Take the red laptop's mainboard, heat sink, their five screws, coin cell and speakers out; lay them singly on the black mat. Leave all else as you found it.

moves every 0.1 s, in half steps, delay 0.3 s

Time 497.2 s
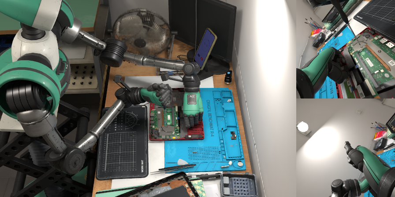C543 R509755541590462520515485402000t554600577i523546556m505545553r488542546l471541543e414785490 L519809541500600501505499600001t518465606i518441608m507456574r490460565l479461559e449761599

R503500494502524502500e538484516
R502502500500504500500
R502504502500492500500e508500481
R500506504500486500500e500502476
R500504504500488500500
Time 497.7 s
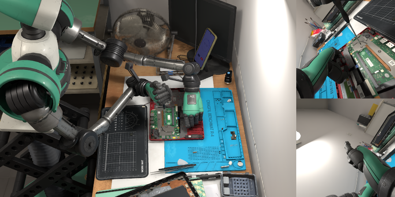C543 R509755537592462491484486402000t554600577i523546556m505545553r488542546l471541543e424781498 L519809541500600501505499600001t518465606i518441608m507457574r490460565l479461559e449762599

R500504502500492502500
hold
hold
R502504502500498500500
R503508506500494500500
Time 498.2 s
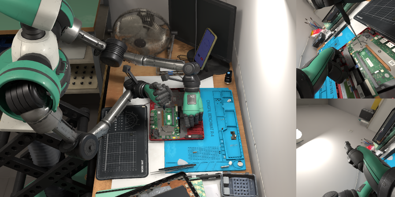C543 R509756538593463498492486401000t554600577i523546556m505545553r488542546l471541543e424781495 L519809541500600501505499600001t518465606i518441608m507456574r490460565l479461559e449761599

R501508506500492500500
R500506504500494500500
R500504502500494500500
R502504502500494500500
R502504500500494500500 Li499497504
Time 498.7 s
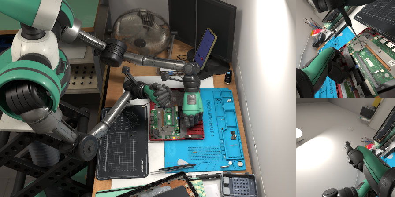C543 R509757539593463502496486401000t554600577i523546556m505545553r488542546l471541543e423782494 L519809541500600501505499600001t518465606i518441608m507456574r490460565l479461559e449761599

R502504500500496500500
hold
hold
hold
hold
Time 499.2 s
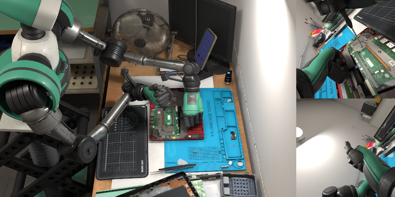C543 R509758539593462505500487401000t554600577i523546556m505545553r488542546l471541543e422782492 L519809541500600501505499600001t518465606i518441608m507457574r490460565l479461559e449761599

hold
R500502500
R500504500
Li499496503
R502506500
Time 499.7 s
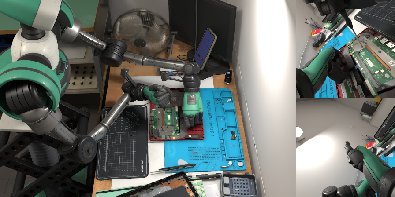C543 R509758539593463505500487401000t554600577i523546556m505545553r488542546l471541543e422782492 L519809541500600501505499600001t518465606i518442608m507457574r490460565l479461559e449761599

hold
hold
R502504500
hold
hold
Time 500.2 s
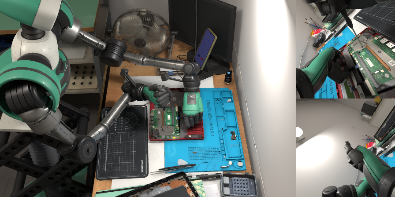C543 R509758540593463506500486401000t554600577i523546556m505545553r488542546l471541544e422782492 L519809541500600501505499600001t518465606i518441608m507457574r490460565l479461559e449761599

R502494500
R502488498
R503488494500506498500
R505494491500514500500
R505496493500518500500e514492521
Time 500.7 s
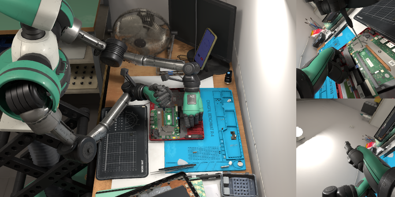C543 R509757540593463506501486401000t554600577i523546556m505545553r488542546l471541543e422782492 L519809541500600501505499600001t518465606i518441608m507457574r490460565l479461559e449761599

R504498496500516500500
R502500498500506500500
R502502500500496500500e503498492 Li499495502
R502504502500492500500e503500486 L498512502
R502504502500492500500
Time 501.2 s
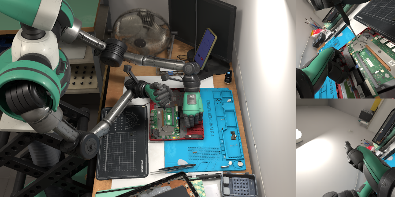C543 R509756538593462496490486401000t554600577i523546556m505545553r488542546l471541543e424781496 L519809541500600501505499600001t518465606i518441608m507457574r490460565l479461559e449762599

R500504502500492500500
R500504504500492500500
R500504502500494500500 Li499497504
R500504502500494500500
R500504500500494500500
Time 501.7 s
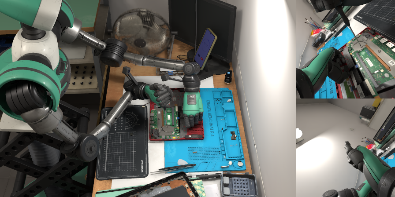C543 R509757538593462502496486401000t554600577i523546556m505545553r488542546l471541543e424781493 L519810541500600501505499600001t518465606i518440607m507456574r490460565l479461559e449762599

hold
R502502500500498502500
R502502502
hold
hold
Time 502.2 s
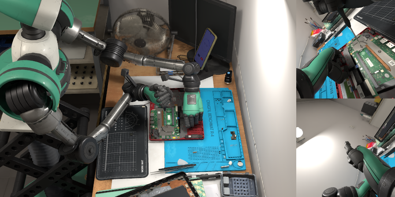C543 R509757539593462506500486401000t554600577i523546556m505545553r488542546l471541543e424782491 L519809541500600501505499600001t518465606i518441608m507457574r490460565l479461559e449762599

hold
R502502500
R502504500500498500500
R502504502500492498500
R500504504500482498500
R497504506500472500500
R495504507500464500500
R493502509500460498500
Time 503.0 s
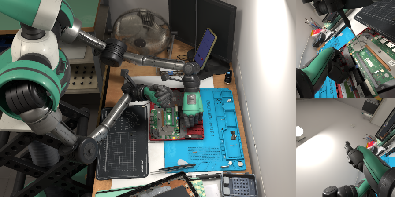C543 R509758540592463511506486401000t554600577i523546556m505545553r488542546l471541543e423782489 L519809541500600501505499600001t518465606i518441608m507457574r490460565l479461559e449762599

R493502509500458498500
R493504507500456498500
R491504507500456498500
R491504507500458500500
R491504507500458500500
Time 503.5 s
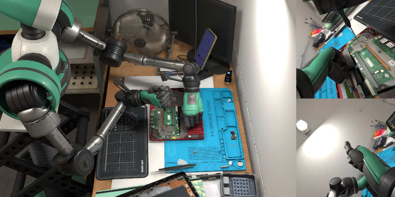C543 R507758543583463541538486409000t554600577i523546556m505545553r488542546l471541544e421782474 L519809541500600501505499600001t518465606i518441608m507457574r490460565l479461559e449762599

R490504505500458498500 Li499497503
R488504503500456498500
R488504503500456500500
R488506503500458500500
R488504503500458500500
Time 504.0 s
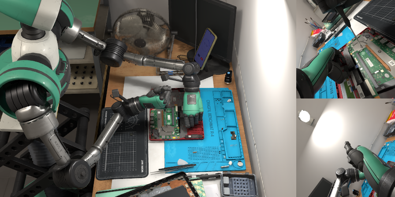C543 R504758546563462568568485428000t554600577i523546556m505545553r488542546l471541544e421777458 L519809541500600501505499600001t518465606i518441608m507457574r490460565l479461559e449762599

R488504501500456500500
R490504499500456500500
R490504499500458500500
R488504499500458502500
R490506497500458502500 Li499497504
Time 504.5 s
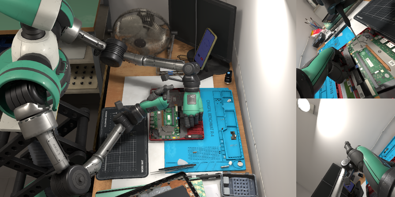C543 R500758547535462586589485457000t554600577i523546556m505545553r488542546l471541544e424768446 L519809541500600501505499600001t518465606i518441608m507457574r490460565l479461559e449762599

R492506497500466502500
R496506496500474500500
R498506498
R500506500500494502500
hold
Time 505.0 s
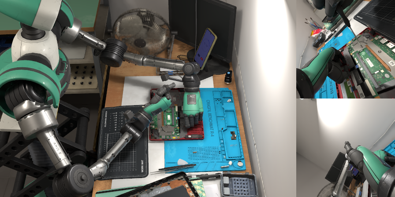C543 R496758547507462592598484486000t554600577i523546556m505545553r488542546l471541544e428759439 L519809541500600501505499600001t518465606i518442608m507457574r490460565l479461559e449762599

Li499496503
hold
R502504500
R502504500500498502500 Li499496502
R500504500500492502500
R496506498500484502500
R494506497500472502500
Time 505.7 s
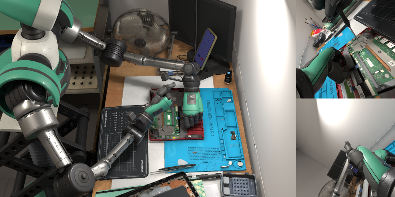C543 R496758547505463593598484489000t554600577i523546556m505545553r488542546l471541544e429758439 L519809541500600501505499600001t518465606i518441608m507457574r490460565l479461559e449762599

R493504495500464502500
R493506493500458502500
R491506493500458502500
R493504493500458500500
R493504493500458500500
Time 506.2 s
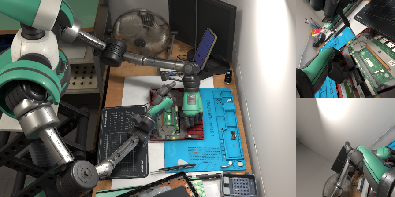C543 R494757546489463592599484506000t554600577i523546556m505545553r488542546l471541544e433753437 L519809541500600501505499600001t518465606i518441608m507457574r490460565l479461559e449762599

R493506491500456502500
R493504491500458502500 Li499497503
R495504490500458502500
R495504490500458502500
R497506490498456502500
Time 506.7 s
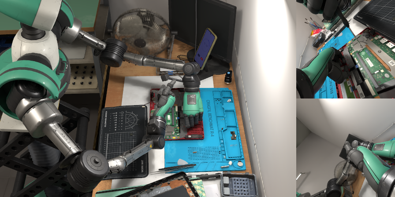C543 R490757543454463580588484544000t554600577i523546556m505545553r488542546l471541544e444744440 L519809541500600501505499600001t518465606i518441608m507457574r490460565l479461559e449762599

R497506490498456500500
R499504488500458500500
R499504488500458502500
R499504488500458502500
R499504490500456502500
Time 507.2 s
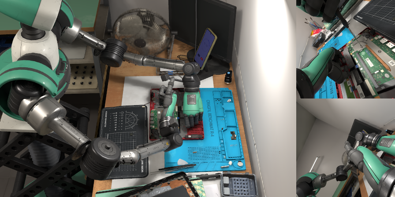C543 R488757540428464559567484572000t554600577i523546556m505545553r488542546l471541544e452741449 L519809541500600501505499600001t518465606i518441608m507457574r490460565l479461559e449762599

R501504490500456502500
R501504490498458502500
R501504492498466502500
R501504494500474500500
R502504496500484502500 Li499497503
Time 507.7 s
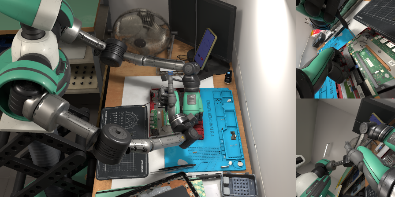C543 R487757536412464530537484592000t554600577i523546556m505545553r488542546l471541544e459741464 L519809541500600501505499600001t518465606i518441608m507457574r490460565l479461559e449762599

Li499497504
hold
hold
L500514502
R502498500500500500500
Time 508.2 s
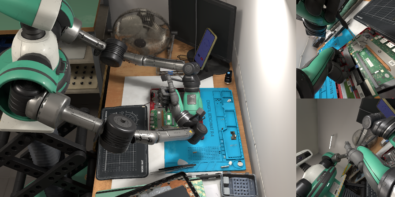C543 R487757534408464516523484596000t554600577i523546556m505545553r488542546l471541544e461742470 L519809541500600501505499600001t518465606i518441608m507457574r490460565l479461559e449762599

R502492500 L498512502
R502490502498506502500
R501494506498514502500 Li499496503
R501498510500528502500
R501498514500544502500
R504500520500562502500
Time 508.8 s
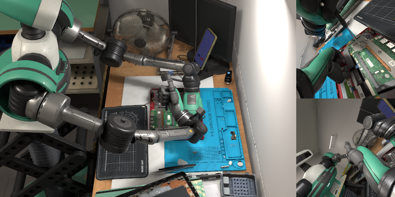C543 R487756534408464517524485596000t554600577i523546556m505545553r488542546l471541543e461741469 L519809541500600501505499600000t518465606i518442608m507457574r490460565l479461559e449762599

R506500523498576500500
R511500525498586500500
R514498523498590502500e428520419
R516498520500592502500e424538439 Li499496502
R520498520500592502500e420560462
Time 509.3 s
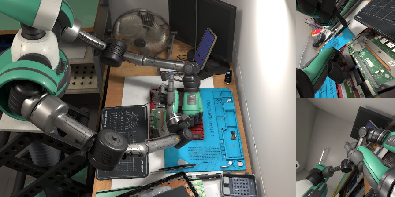C543 R488756541427463558566485573000t554600577i523546556m505545553r488542546l471541543e450742446 L519809541500600501505499600001t518465606i518442608m507457574r490460565l479461559e449762599

R522500516500590502500e414582486
R521500510500586504500e413596513 Li499496503
R521500506500584504500e414606541
R522500502500586502500e418608568
R526500497500592502500e429604596
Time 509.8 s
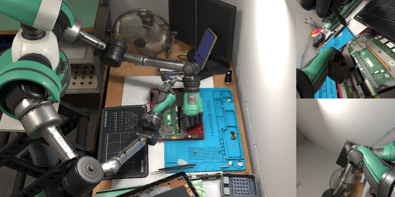C543 R496755547489462592599485505000t554600577i523546556m505545553r488542546l471541543e430757439 L519810541500600501505499600001t518465606i518441607m507457574r490460565l479461559e449762599

R527502493502594504500 L500512502
R527504489502594504500
R525504485502594504500
R520502482502594504500
R518502478502592502500e506516644 Li499496504
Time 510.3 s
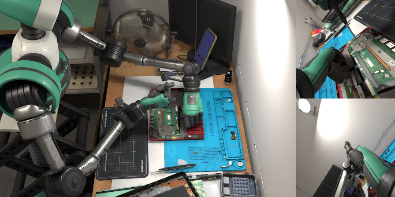C543 R504755547556462574576486436000t554600577i523546556m505545553r488542546l471541543e414781462 L519810541500600501505499600001t518465606i518441607m507456574r490460565l479461559e449762599

R516502476500588502500e521498633
R512502479500578502500e537484607
R507502485502562502500e548478576
R503500490502544502500e549478543
R501500494502526502500e538484518
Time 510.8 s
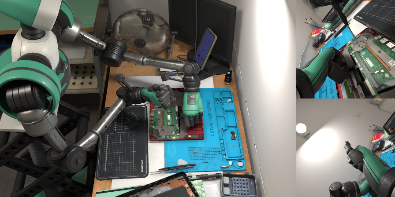C543 R509755539592462514510487401000t554600577i523546556m505545553r488542546l471541543e416784494 L519809541500600501505499600001t518465606i518441608m507457574r490460565l479461559e449761599

R502502498502506500500
R500504502500492500500e510498481 L498512502i498496504
R500504504500486500500
R500502504500486500500
hold
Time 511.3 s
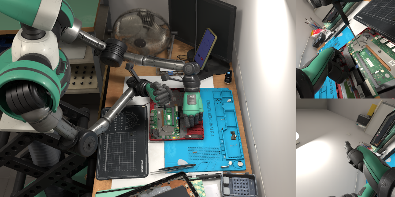C543 R509756536592462491485488402000t554600577i523546556m505545553r488542546l471541543e423781498 L519809541500600501505499600001t518465606i518441608m507457574r490460565l479461559e449762599

R502502502
hold
L500512502
R500500500
R496504498500496500500
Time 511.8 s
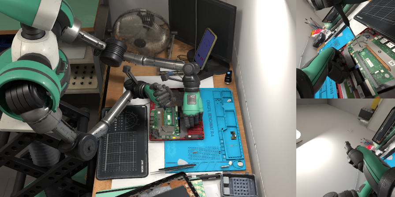C543 R509756537593463498493488401000t554600577i523546556m505545553r488542546l471541543e423781495 L519809541500600501505499600001t518465606i518441608m507457574r490460565l479461559e449761599

R494506499500494500500
R496508500500492500500
R498506504500492500500
R500506502500494500500 Li499495503
R502506502500496500500
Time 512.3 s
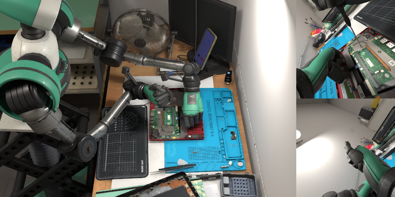C543 R508757537593462500495488401000t554600577i523546556m505545553r488542546l471541543e422782493 L519809541500600501505499600001t518465606i518441608m507457574r490460565l479461559e449761599

R502506500500496500500
R502506500500496500500
R502506500
hold
R502506500500500500500
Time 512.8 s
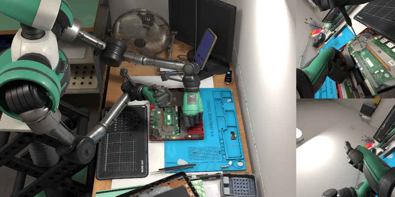C543 R508757538593463505500487401000t554600577i523546556m505545553r488542546l471541544e421782491 L519809541500600501505499600001t518465606i518441608m507456574r490460565l479461559e449761599

hold
hold
R504504500
R506504499
R504504502500492500500
R502504504500484500500
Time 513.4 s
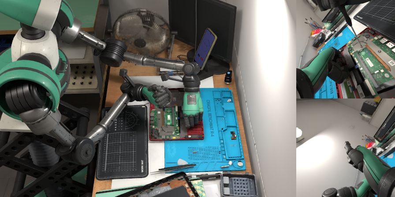C543 R508757538593463506501487401000t554600577i523546556m505545553r488542546l471541544e421783491 L519809541500600501505499600001t518465606i518441608m507456574r490460565l479461559e449761599

R498504504502474498500
R499504506502464498500 Li499496503
R497504506500460498500
R495504509500458498500
R495504509500458498500
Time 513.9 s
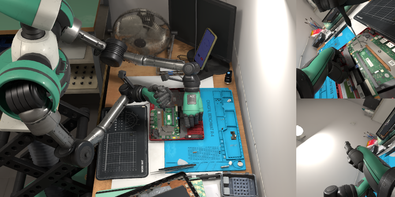C543 R508757540591463518514487402000t554600577i523546556m505545553r488542546l471541544e420783484 L519809541500600501505499600001t518465606i518441608m507456574r490460565l479461559e449761599

R495504507500458498500
R495506507500458500500
R493504507500458500500
R493504507500456500500
R492504505500456498500
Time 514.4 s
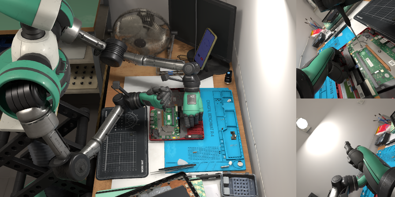C543 R506757543579463549547487413000t554600577i523546556m505545553r488542546l471541544e418781468 L519809541500600501505499600001t518465606i518441608m507456574r490460565l479461559e449761599

R492504505502458498500
R492504505502458500500
R492506503500458500500
R492506501500458500500 Li499497503
R492504501500458500500
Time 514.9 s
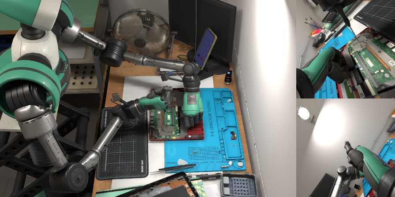C543 R503757545556462574575486436000t554600577i523546556m505545553r488542546l471541544e420775453 L519809541500600501505499600001t518465606i518441608m507456574r490460565l479461559e449761599

R492504503500458500500
R492504501500458500500
R492504499500456500500
R492506499500456500500
R492506499500458502500
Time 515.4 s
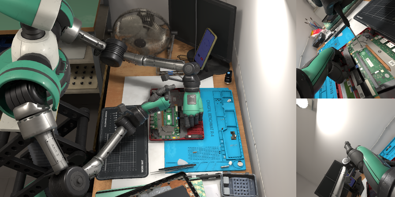C543 R500757546530463588592486463000t554600577i523546556m505545553r488542546l471541544e423767444 L519809541500600501505499600001t518465606i518441608m507457574r490460565l479461559e449761599

R494506497500458502500
R494504497500458500500 Li498496503
R493506495500458500500
R493506495500458502500
R493504495500458502500
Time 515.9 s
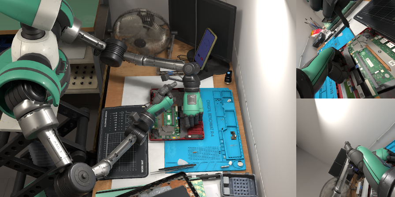C543 R496757546493463593599486502000t554600577i523546556m505545553r488542546l471541544e433754438 L519809541500600501505499600001t518465606i518441608m507457574r490460565l479461559e449761599

R493504495500458500500
R495504494500458500500
R495504494500456502500
R495504492500456502500
R495504492500458500500
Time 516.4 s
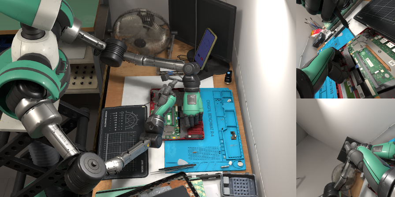C543 R492757545461464584592485537000t554600577i523546556m505545553r488542546l471541544e442745439 L519809541500600501505499600001t518465606i518441608m507457574r490460565l479461559e449761599

R497504492502458500500
R497504492502458502500
R497504492500456502500
R497504492500456500500
R497504490500456500500
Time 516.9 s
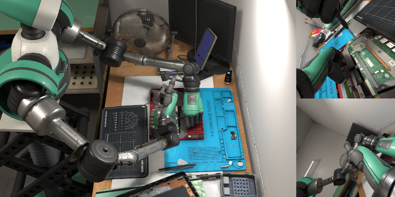C543 R490757542433464565573485567000t554600577i523546556m505545553r488542546l471541544e451741448 L519809541500600501505499600001t518465606i518441608m507457574r490460565l479461559e449761599

R499504490500458502500 Li499496504
R501504490500458502500
R501504492500458502500
R501504494500464502500
R502504496500472502500
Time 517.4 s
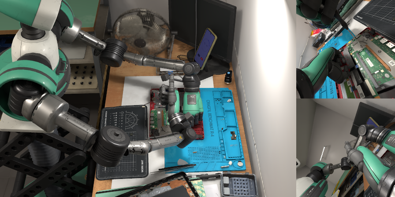C543 R488757539416464540547486587000t554600577i523546556m505545553r488542546l471541544e457741458 L519809541500600501505499600001t518465606i518441608m507457574r490460565l479461559e449761599

R500504496502484502500 Li498496503
hold
hold
R502504500500498502500
hold
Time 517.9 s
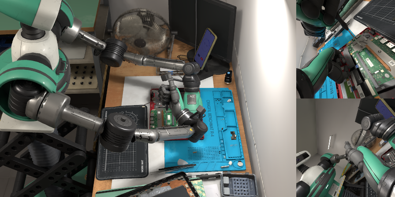C543 R487757536408465517523486596000t554600577i523546556m505545553r488542546l472540544e461742472 L519809541500600501505499600001t518465606i518441608m507457574r490460565l479461559e449761599

hold
R502494500500500502500
R502488500500502502500
R502488502502510502500
R501494506502520502500
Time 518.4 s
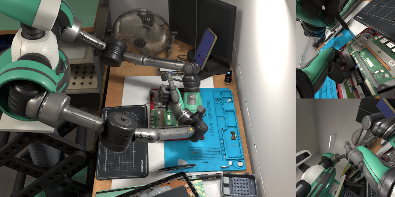C543 R487757536408465516522486596000t554600577i523546556m505545553r488542546l472540544e461742472 L519809541500600501505499600001t518465606i518441608m507457574r490460565l479461559e449761599

R499498510502536500500
R501500514500552500500
R506500518500570500500
R508500521500582500500
R510502521500590500500
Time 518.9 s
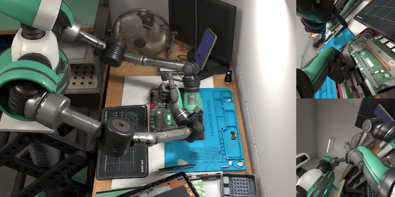C543 R488755538412464532539485591000t554600577i523546556m505545553r488542546l471540544e458741459 L519809541500600501505499600001t518465606i518441608m507457574r490460565l479461559e449761599

R512500521500592500500e422530425
R516500519498592500500
R520500518498592502500
R521502514498588502500
R521500510500584502500e407608531
